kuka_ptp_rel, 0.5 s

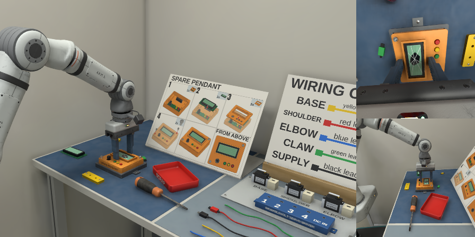R joints 0 25 97 0 58 -85, 597 -1 47, -1 0 -100, -100 9 1, 52. Torso joints 370. Camera -247 -787 566, 79 52 -32, 56 -83 2

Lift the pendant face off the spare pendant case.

PTP_REL {A1 0.00, A2 0.14, A3 -0.09, A4 0.00, A5 0.01, A6 0.00}
GRIP(14.0)
